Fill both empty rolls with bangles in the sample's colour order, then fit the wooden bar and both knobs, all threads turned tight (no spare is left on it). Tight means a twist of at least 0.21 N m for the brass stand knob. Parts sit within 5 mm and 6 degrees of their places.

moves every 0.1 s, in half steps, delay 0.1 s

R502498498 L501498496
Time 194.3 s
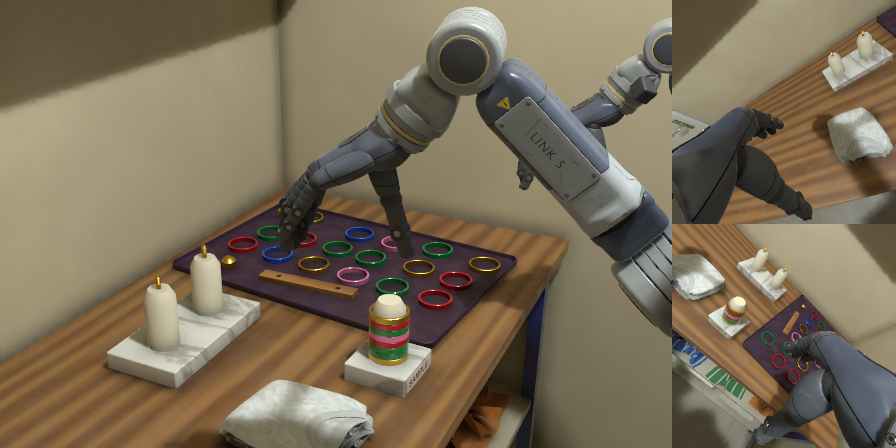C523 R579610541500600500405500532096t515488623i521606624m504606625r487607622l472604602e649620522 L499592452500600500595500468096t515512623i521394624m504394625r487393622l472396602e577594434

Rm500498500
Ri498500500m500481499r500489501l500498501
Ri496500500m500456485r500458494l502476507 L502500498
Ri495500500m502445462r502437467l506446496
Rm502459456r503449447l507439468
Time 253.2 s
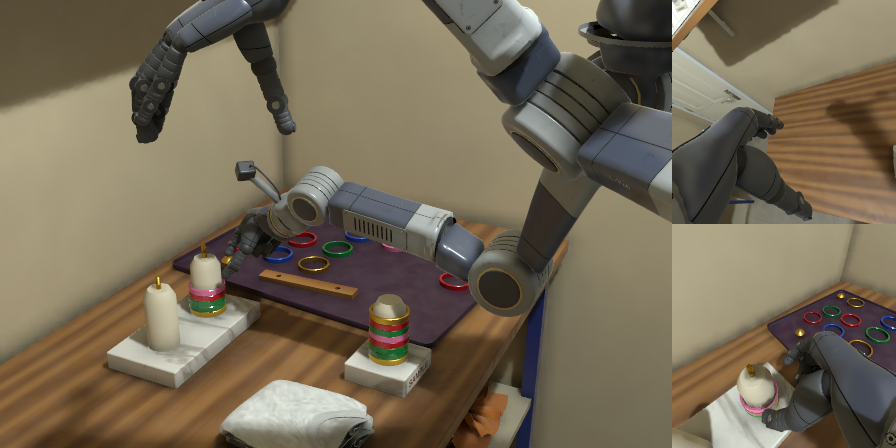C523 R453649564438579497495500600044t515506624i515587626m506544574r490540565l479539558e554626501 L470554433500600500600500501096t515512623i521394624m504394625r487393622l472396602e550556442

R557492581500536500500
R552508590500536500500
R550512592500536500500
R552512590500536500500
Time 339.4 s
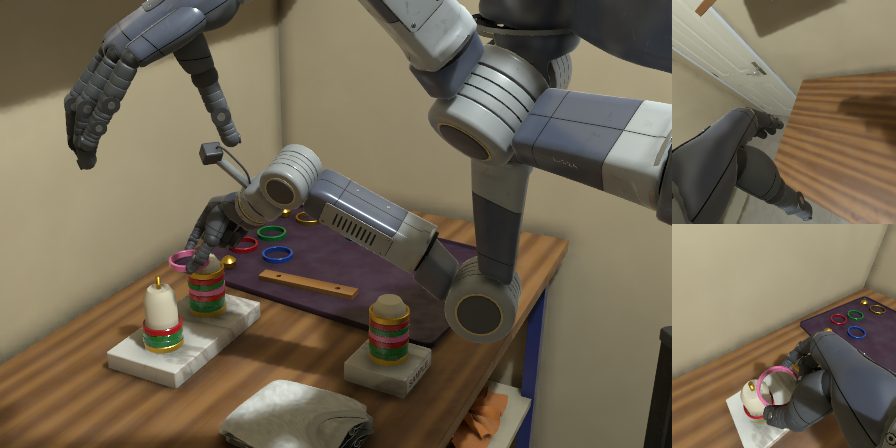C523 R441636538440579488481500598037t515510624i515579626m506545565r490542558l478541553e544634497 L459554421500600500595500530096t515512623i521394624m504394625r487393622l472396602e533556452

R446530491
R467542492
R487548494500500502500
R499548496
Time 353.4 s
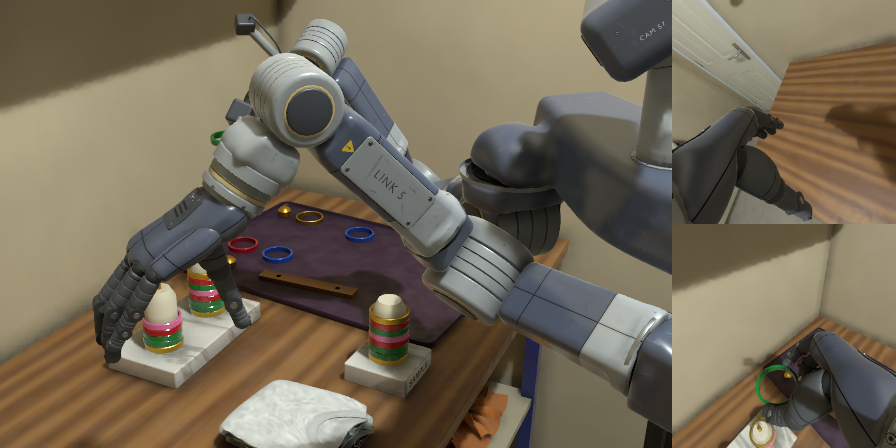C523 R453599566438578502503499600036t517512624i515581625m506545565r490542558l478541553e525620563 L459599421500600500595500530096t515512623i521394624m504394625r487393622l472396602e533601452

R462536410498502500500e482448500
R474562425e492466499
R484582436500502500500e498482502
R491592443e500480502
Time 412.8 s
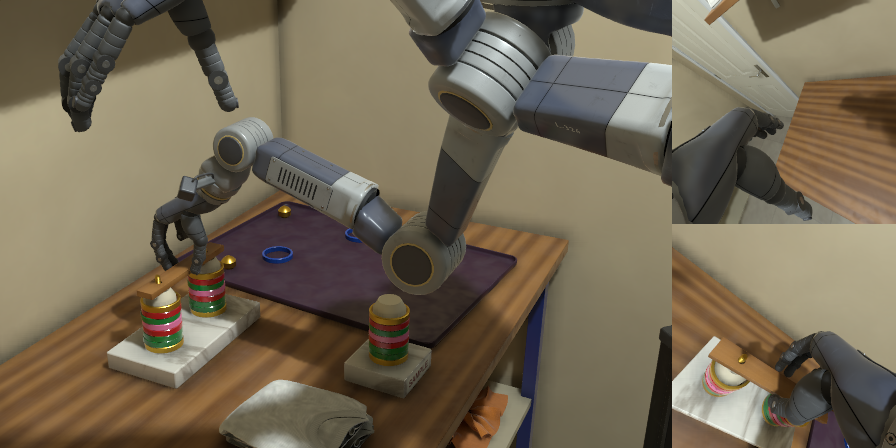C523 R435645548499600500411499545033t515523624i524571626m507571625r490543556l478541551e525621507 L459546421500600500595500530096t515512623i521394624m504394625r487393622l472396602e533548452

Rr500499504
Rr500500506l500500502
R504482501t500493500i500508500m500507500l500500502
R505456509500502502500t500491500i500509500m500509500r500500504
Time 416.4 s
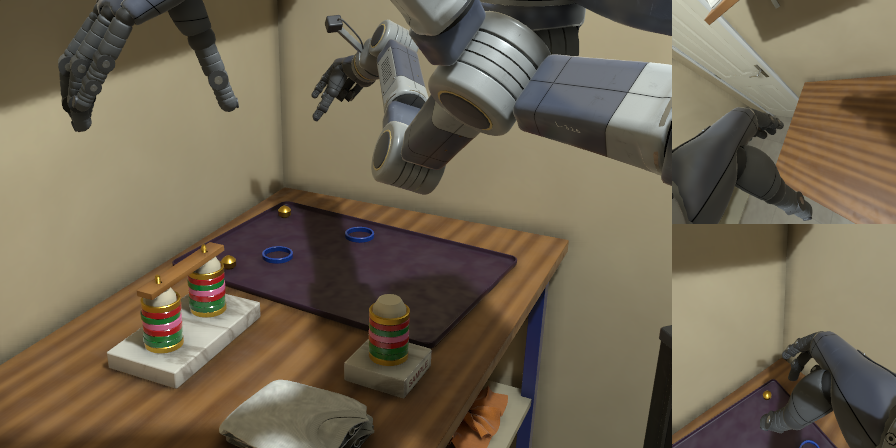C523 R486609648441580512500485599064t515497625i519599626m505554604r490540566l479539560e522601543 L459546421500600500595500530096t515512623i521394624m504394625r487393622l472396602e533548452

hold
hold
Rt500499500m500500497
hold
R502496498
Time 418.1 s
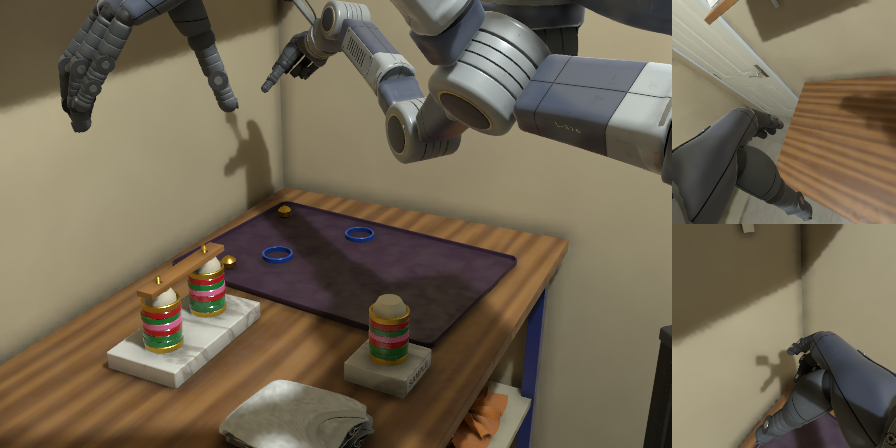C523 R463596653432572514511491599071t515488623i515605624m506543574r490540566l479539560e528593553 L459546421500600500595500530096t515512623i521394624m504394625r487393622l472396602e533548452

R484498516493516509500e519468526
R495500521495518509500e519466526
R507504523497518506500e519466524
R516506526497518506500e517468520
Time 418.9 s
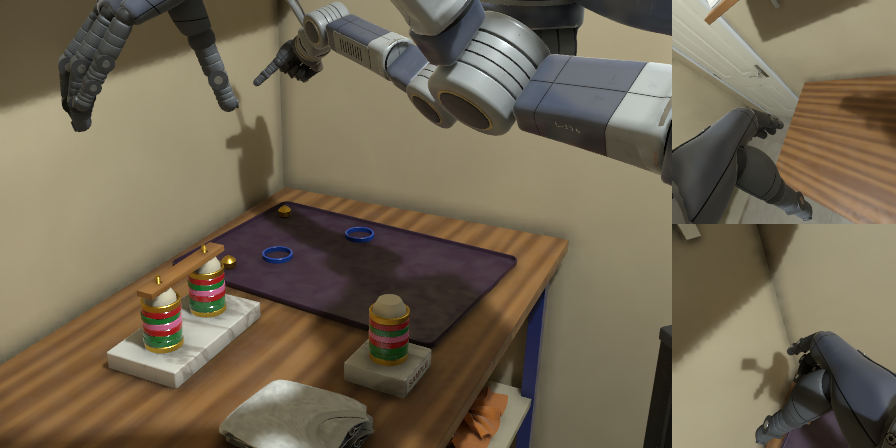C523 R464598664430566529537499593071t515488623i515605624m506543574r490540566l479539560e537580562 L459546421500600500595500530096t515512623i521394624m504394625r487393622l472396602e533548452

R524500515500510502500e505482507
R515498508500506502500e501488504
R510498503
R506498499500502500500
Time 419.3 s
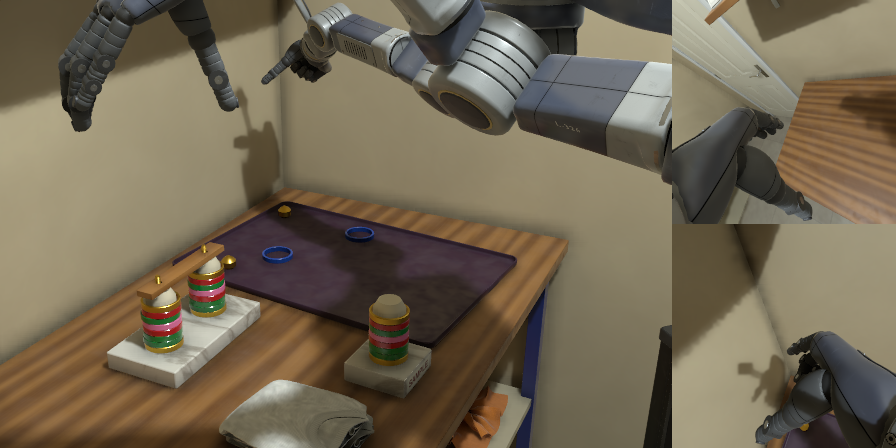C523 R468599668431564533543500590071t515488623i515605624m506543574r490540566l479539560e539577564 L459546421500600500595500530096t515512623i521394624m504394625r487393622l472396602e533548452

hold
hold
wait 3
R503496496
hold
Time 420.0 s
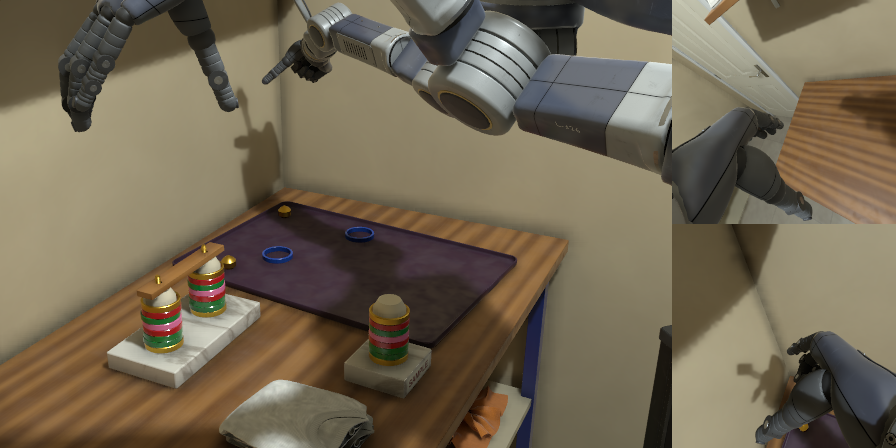C523 R468599668431564534544500590071t515488623i515605624m506543574r490540566l479539560e539576564 L459546421500600500595500530096t515512623i521394624m504394625r487393622l472396602e533548452

R503498496
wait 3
R504500498 L504500498
R504504498e496502501 L504506498e500506500
R504512498e496512501 L504514498e500516500
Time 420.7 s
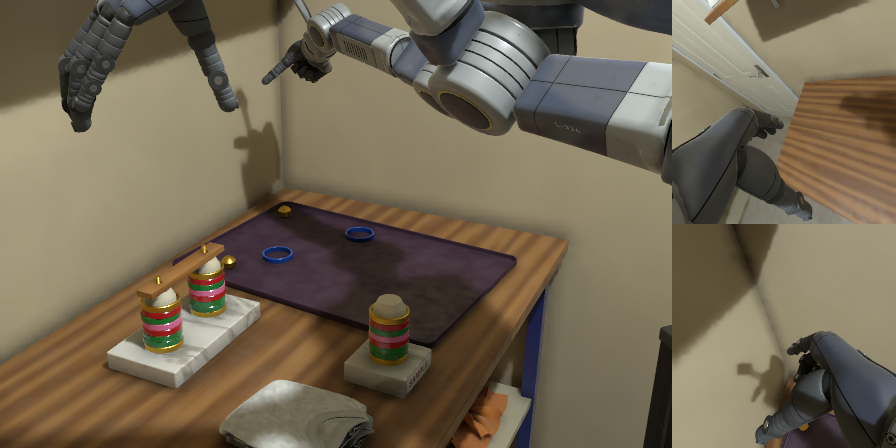C523 R468599668431564534544500590071t515488623i515605624m506543574r490540566l479539560e539577564 L459547421500600500595500530096t515512623i521394624m504394625r487393622l472396602e533548452

R504522498e494522501 L504522499e500524500
R502530498e494530501 L504530499e500532500
R502538498e494536501 L504540499e500540500
R504544498e496540499 L504546498e502546502
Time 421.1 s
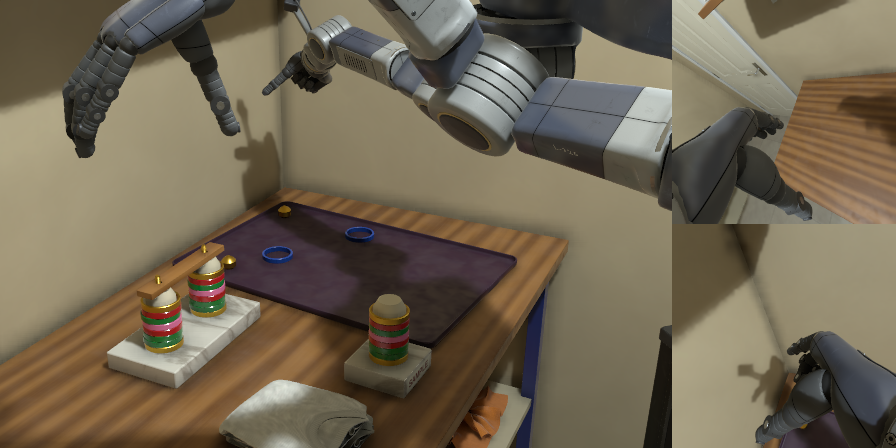C523 R468605668431564534544500590071t515488623i515605624m506543574r490540566l479539560e539582564 L459553421500600500595500530096t515512623i521394624m504394625r487393622l472396602e533554452

R504542498e496538499 L504544498e502544502
R504540498e494538501 L504542498e500542500
R504538498e494538501 L504540498e500540500
R504538498e496538501 L504538498e500540500
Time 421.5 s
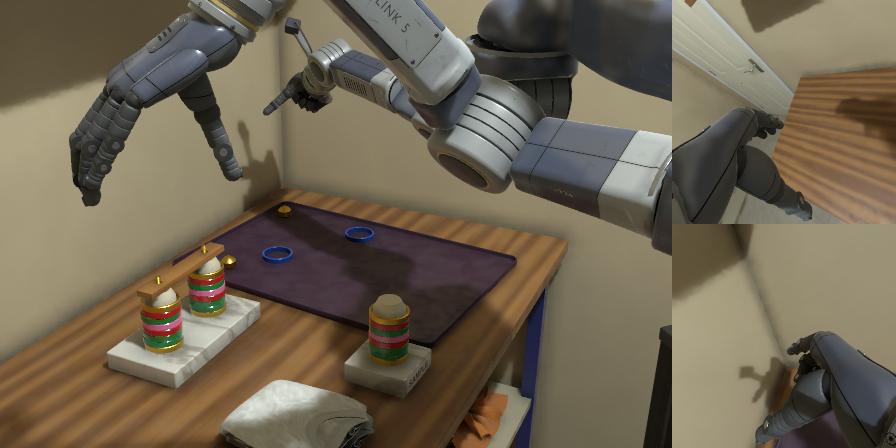C523 R468615668431564534544500590071t515488623i515605624m506543574r490540566l479539560e539591564 L459563421500600500595500530096t515512623i521394624m504394625r487393622l472396602e533563452

R504538498e496538501 L504538498e500540500
R504538498e496538501 L502540500e500542500
R502536498e496538501 L502538500e500540500
R502538498e494540501 L504538498e500540500
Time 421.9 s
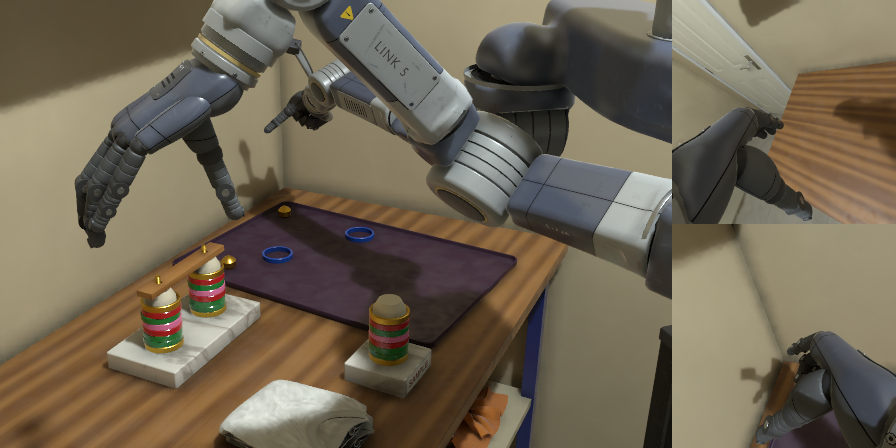C523 R468624668431564534544500590071t515488623i515605624m506543574r490540566l479539560e539600564 L459572421500600500595500530096t515512623i521394624m504394625r487393622l472396602e533572452

R504540498e496542501 L504540498e500542500
R504540498e496542501 L504542498e500544500
R504542498e496542501 L504544498e500544500
R502542498e496542501 L504544498e500544500
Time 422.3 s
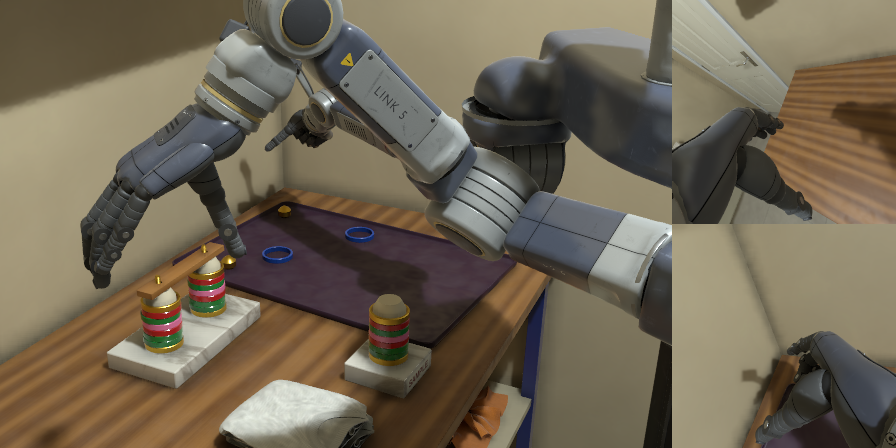C523 R468634668431564534544500590071t515488623i515605624m506543574r490540566l479539560e539610564 L459582421500600500595500530096t515512623i521394624m504394625r487393622l472396602e533582452

R502540498e496542501 L504542499e500544500
R502542498e496542499 L504544499e500546500
R504542498e496542499 L502542498e500544500
R504540498e496540499 L502540498e500542500
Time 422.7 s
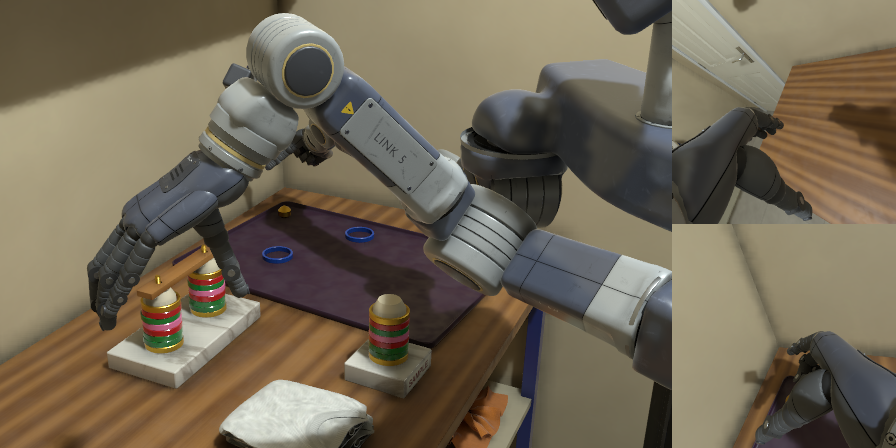C523 R468644668431564534544500590071t515488623i515605624m506543574r490540566l479539560e539619564 L459592421500600500595500530096t515512623i521394624m504394625r487393622l472396602e533592452

R502536498e496538501 L504538498e500540500
R502538498e496540501 L504540498e500542500
R504540498e496542501 L504540499e500542500
R504538498e496540501 L504540499e500542500
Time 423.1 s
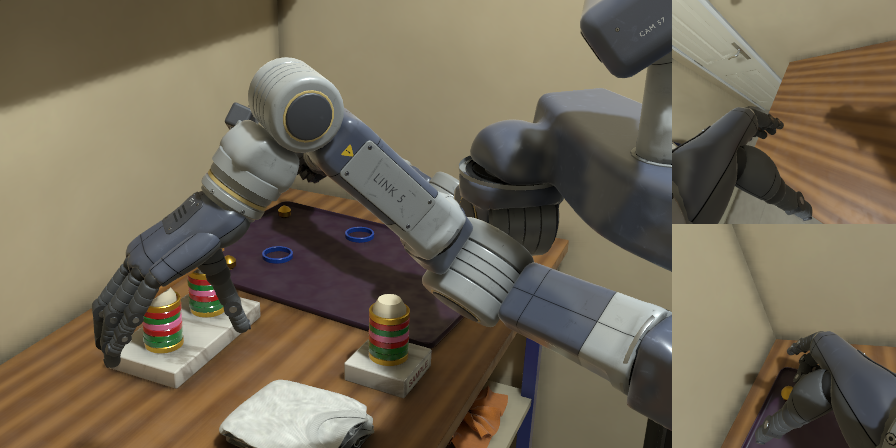C523 R468653668431564534544500590071t515488623i515605624m506543574r490540566l479539560e539629564 L459601421500600500595500530096t515512623i521394624m504394625r487393622l472396602e533601452

R504538498e496538501 L504540499e500540500
R504536498e496538501 L502538498e500540500
R502532498e496536501 L502532498e498536498
R502524498e498532502 L504524498e498528498
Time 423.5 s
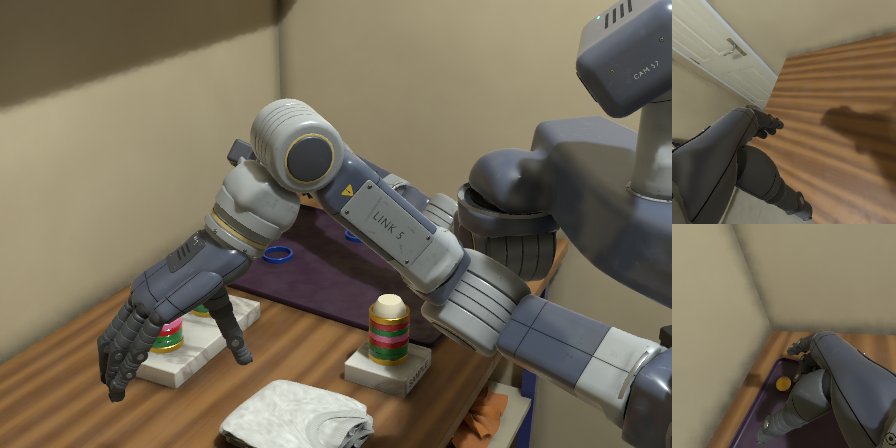C523 R468662668431564534544500590071t515488623i515605624m506543574r490540566l479539560e539638564 L459610421500600500595500530096t515512623i521394624m504394625r487393622l472396602e533610452

R502514498e498520500 L504516498
hold
hold
hold
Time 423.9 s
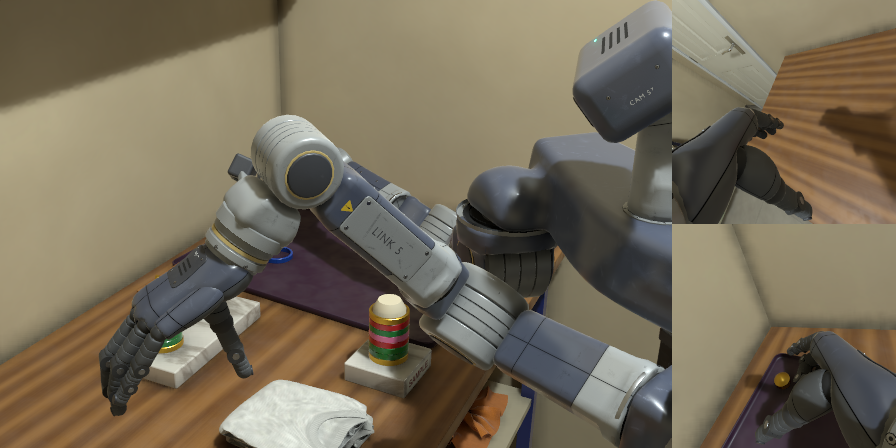C523 R468665668431564534544500590071t515488623i515605624m506543574r490540566l479539560e539643564 L459612421500600500595500530096t515512623i521394624m504394625r487393622l472396602e533614452

hold
hold
hold
hold
R504498498
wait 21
R495518505t500505501i500494502
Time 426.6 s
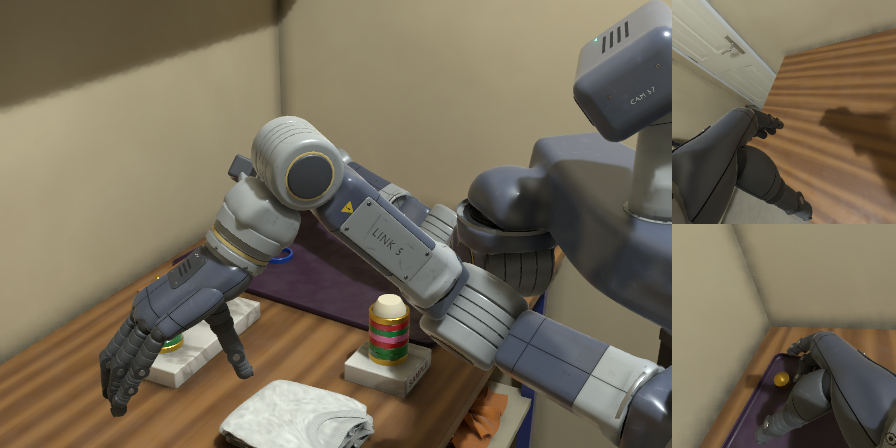C523 R468665668431564534544500590071t515488623i515605624m506543574r490540566l479539560e539643564 L459613421500600500595500530096t515512623i521394624m504394625r487393622l472396602e533614452

R487538510
R485542508 L502500500
R489536506t500504501i500496501
R494526503t500501500i500499500
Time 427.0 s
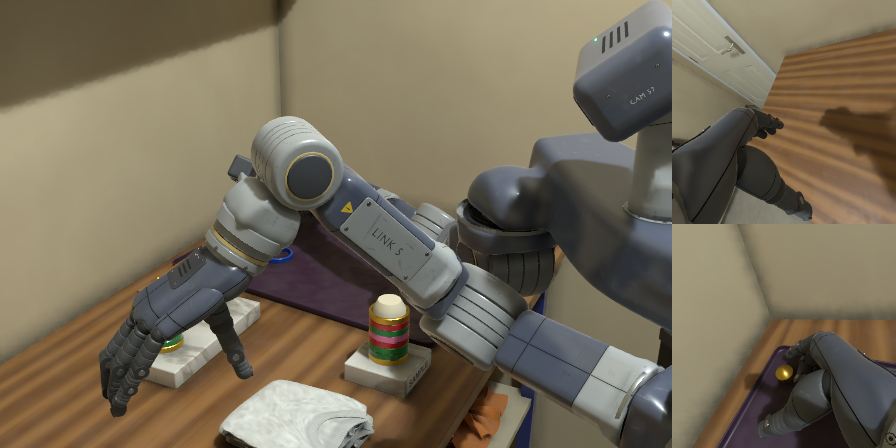C523 R465673670431564534544500590063t515493624i515599626m506543574r490540566l479539560e534642563 L459613421500600500595500530096t515512623i521394624m504394625r487393622l472396602e533614452

R498516500
R500508498
Ri500501500
hold
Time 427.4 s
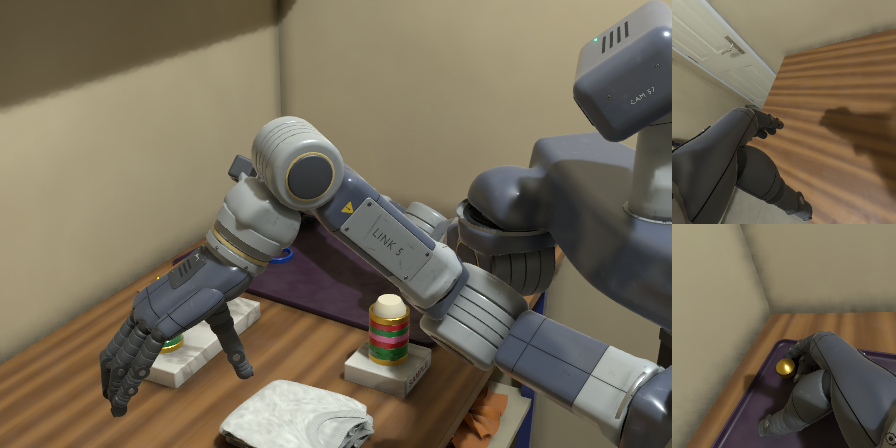C523 R464676670431564534544500590062t516494624i515599626m506543574r490540566l479539560e530641562 L459613421500600500595500530096t515512623i521394624m504394625r487393622l472396602e533614452

Rt500505500i500496500
Rt500513500i500489500
Ri500490499
Rt499512500
Rt500503500i500499500
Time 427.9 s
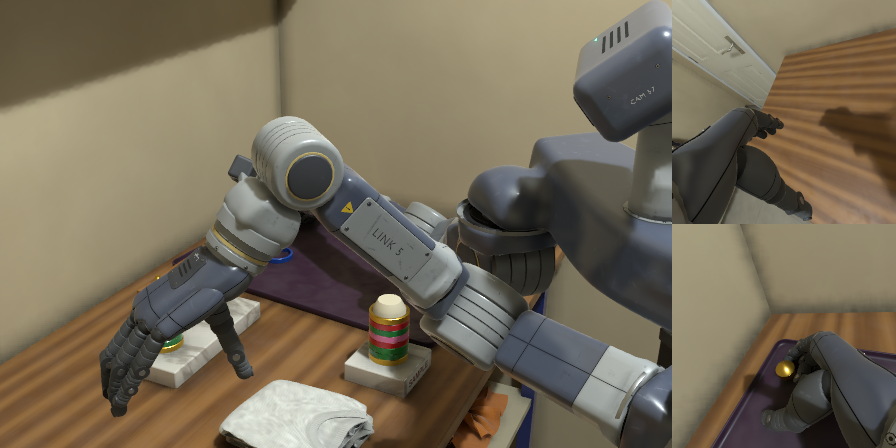C523 R464676670431564534544500590045t516506624i515589625m506543574r490540566l479539560e530641562 L459613421500600500595500530096t515512623i521394624m504394625r487393622l472396602e533614452

Rt500510500i500491500m500500498r500500499l500500498
Rt501515499i501484500m500500497r500500497l501500497
Rt501518498i501481499m500500497
Rt501516498i501483498m500500497r500500497l501501497
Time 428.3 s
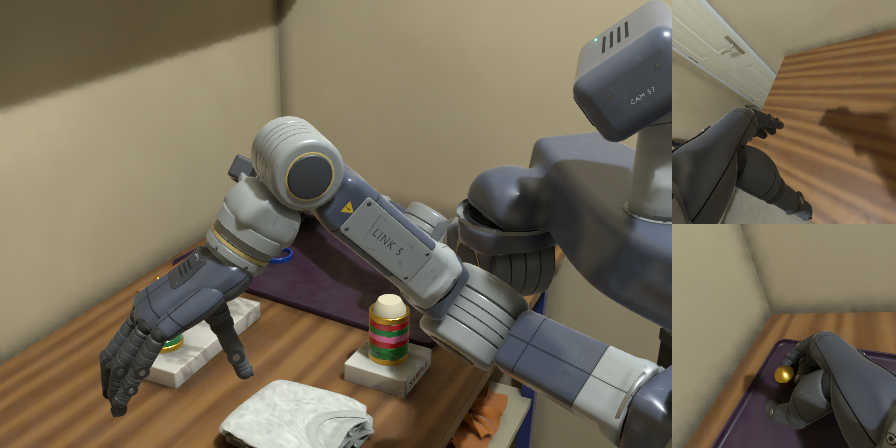C523 R464676670431564534544500590026t516519624i516577625m506543572r490540564l479539558e530641562 L459613421500600500595500530096t515512623i521394624m504394625r487393622l472396602e533614452

Rt499491501i499506500m500500503r500500502l500500502
Rr500500502l500500502
Ri499512501l500499502
Rr500500502l500500502
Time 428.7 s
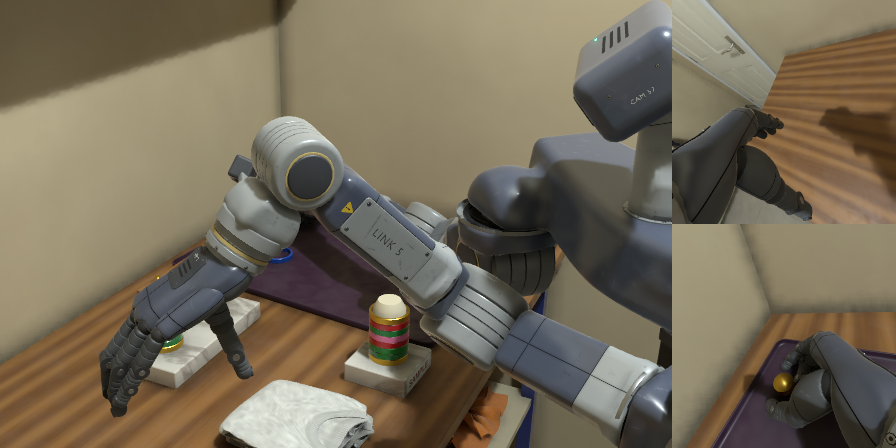C523 R464676670431564534544500590030t515516625i515578625m506543574r490540565l479539558e530641562 L459613421500600500595500530096t515512623i521394624m504394625r487393622l472396602e533614452

Ri500501500
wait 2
Rt500505500i500496500
Rt500513500i500488500
Ri500488500
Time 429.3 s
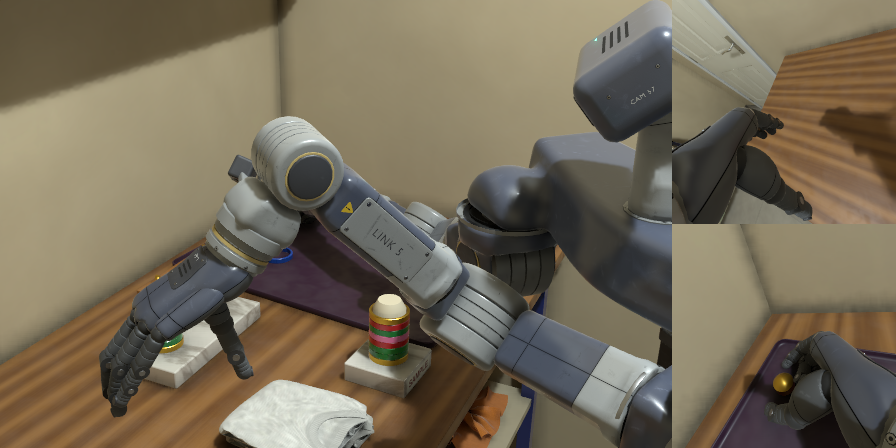C523 R464676670431564534544500590030t515515625i515578625m506543574r490540566l479539560e530641562 L459613421500600500595500530096t515512623i521394624m504394625r487393622l472396602e533614452

Rt500512500i500488500
Rt500511500i500489500
Rt500503499i500496499m500500499r500500499l500500499
Rt501506498i501493498m500500498r500500498l500500498
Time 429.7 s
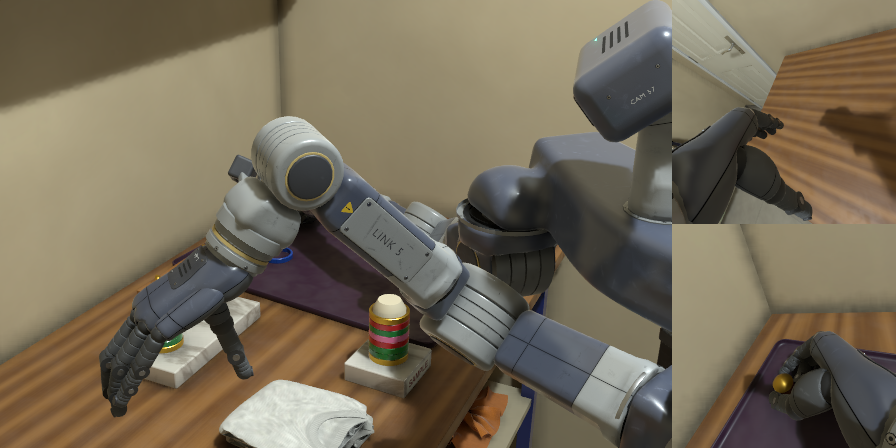C523 R464676670431564534544500590011t515529625i515565626m506543574r490540566l479539560e530641562 L459613421500600500595500530096t515512623i521394624m504394625r487393622l472396602e533614452

Rt501507497i502492497m500500497r500500497l501500497
Rt501506498i501495498m500500497r500500497
Rt501507498i501494498m500500497r500500497l501500497
Rt501509498i501492498m500500497r500500497
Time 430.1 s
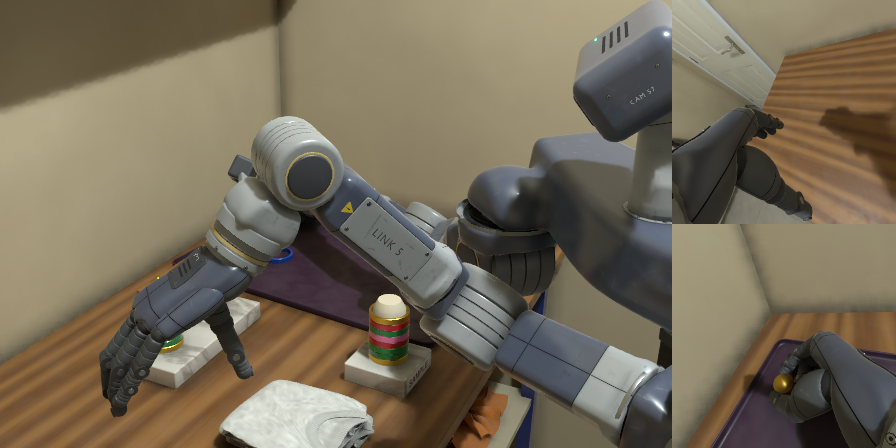C523 R464676670431564534544500590010t515529624i516564625m506544571r490540563l479539557e530641562 L459613421500600500595500530096t515512623i521394624m504394625r487393622l472396602e533614452

Ri501491498m500500497r500500497l500500498
Rt500504499i500495499m500500497r500500497l500500498
Rm500500497l500500498
R503492496m500500497r499501498l500501498 L504494498
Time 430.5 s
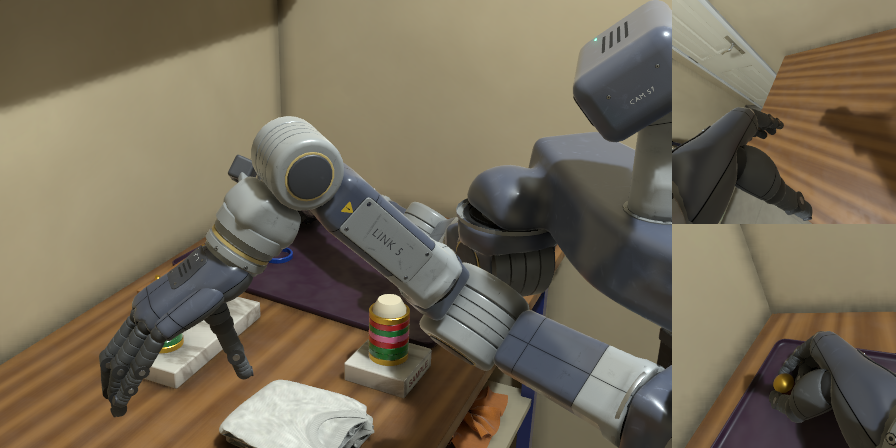C523 R464677670431564534544500590010t515529624i515564625m507544567r491540560l479539554e530641562 L459613421500600500595500530096t515512623i521394624m504394625r487393622l472396602e533614452

R503482496t501507499i501494499m500500497e498484500 L504484498e500486500
R504472498e496468501 L504474498e500476500
R504462498m500501499r500501499l500501499e494460501 L504468498e500468500
R503456496t501507498i501492498e496460499 L502460498e500462500
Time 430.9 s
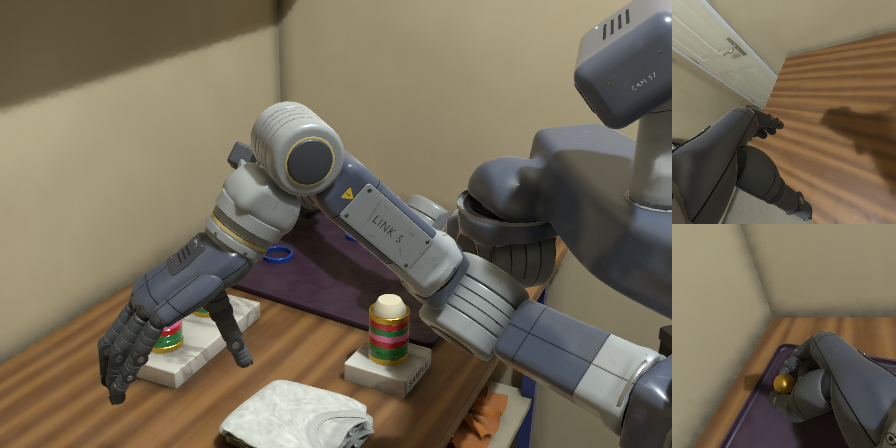C523 R464673670431564534544500590010t515529624i515565625m507544564r490541558l479540553e530638563 L459609421500600500595500530096t515512623i521394624m504394625r487393622l472396602e533611452

R503448496t501508498i501491498r500501499l500501499e498454500 L502450500e498454498
R504442498t501510497i501489497m500500499r500501499e498452502 L504444499e498448498
R504450498e496456501 L504452498e500456500
R503458496t501512497i502487496r500501499e494458499 L504460498e500462500
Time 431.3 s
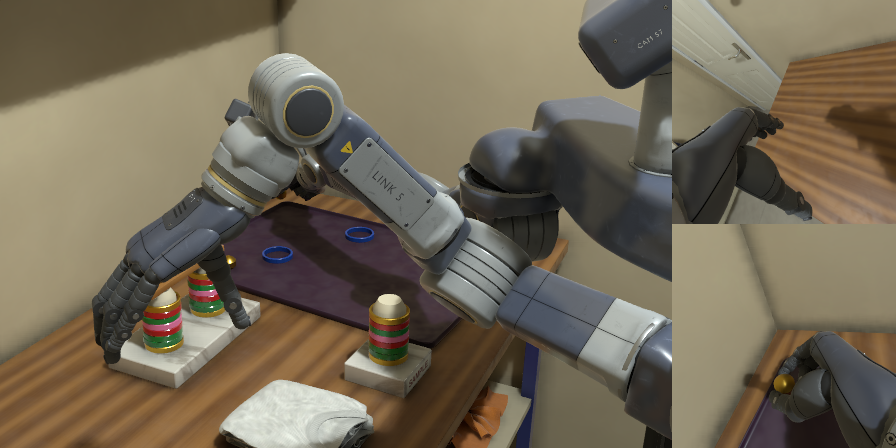C523 R464661670431564534544500590010t515529624i515564625m507545563r490542557l478541552e531629563 L459598421500600500595500530096t515512623i521394624m504394625r487393622l472396602e533601451

R503456496t501513497e496456499 L502458498e500458500
R501452496i502486496e494452501 L502456498e500456500
R504454498t501515496i502485496m500501500e494452501 L504456498e500458500
R504454498t502516495i503484495e494456501 L504456499e500458500
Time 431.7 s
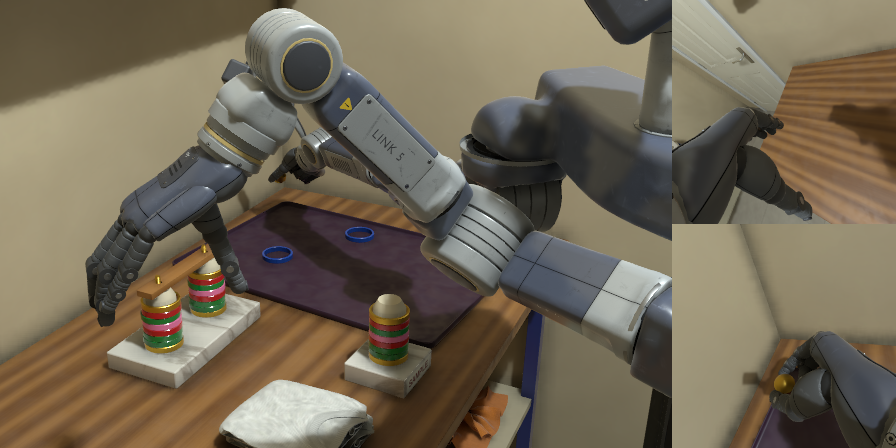C523 R464652670431564534544500590010t515529624i515564625m507544563r490542556l478541551e531619563 L459588421500600500595500530096t515512623i521394624m504394625r487393622l472396602e532592451

R503456496e496458499 L504458499e500460500
R503456496e496456499 L504458498e500460500
R504454498e494454499 L504458498e500458500
R504454498e494456501 L504458498e500458500
